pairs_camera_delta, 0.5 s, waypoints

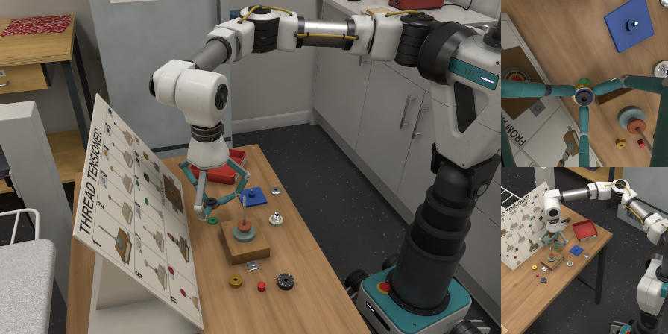R -85 102 912, 0 81 59, 75 39 -54, 28, tips 0 -20 165, 18 10 166, -19 10 166. Camera 640, 1 -81 -58

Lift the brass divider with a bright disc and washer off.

position x=+0 y=+34 z=+24 rotation rx=-0.2 ry=+0.0 rz=+0.2 grip=-15 thumb thumb_x=+0 thumb_y=+6 thumb_z=-3 index index_x=-10 index_y=-6 index_z=-5 middle middle_x=+10 middle_y=-5 middle_z=-5
